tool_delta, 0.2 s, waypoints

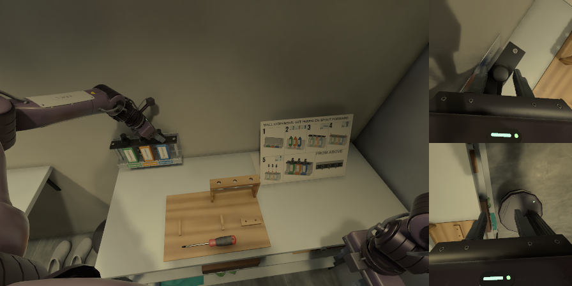R 341 578 102, 5 100 1, 11 0 -99, 50. L -235 585 583, 38 88 28, 60 0 -80, 46. Base. Head 16 47. Camera 809, 0 73 68, 100 0 0

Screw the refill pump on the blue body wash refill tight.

R500500500 L500500499500500500500 B500500500
